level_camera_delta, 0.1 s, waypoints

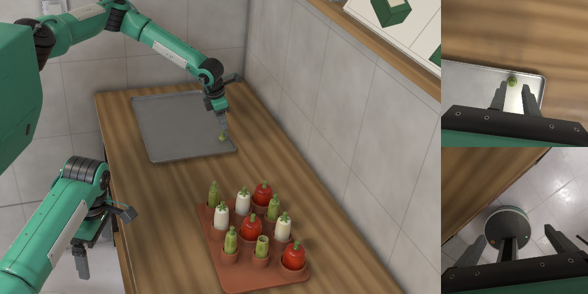R -229 814 753, 0 100 0, -19 0 -98, 110. L 53 926 1470, 25 97 7, 29 0 -96, 28. Base. Camera 1854, 3 57 82, 100 -5 0

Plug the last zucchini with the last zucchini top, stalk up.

R500500500500500500500 L499534502 B500499500
